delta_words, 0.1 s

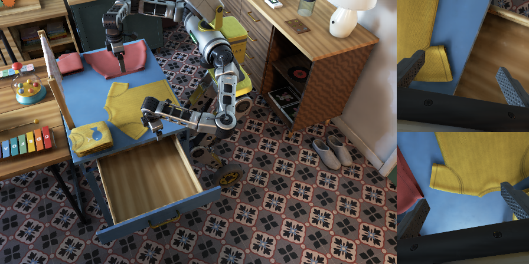R -357 949 1241, 0 100 0, 36 0 -93, 110. L -192 1085 960, -7 94 33, 47 32 -82, 110. Base. Camera 1949, 0 76 65, 100 0 0

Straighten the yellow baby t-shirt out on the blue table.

R right 0 L left 20 up 2 away 13 tipnear 3 cw 2 tipright 1 B500500500
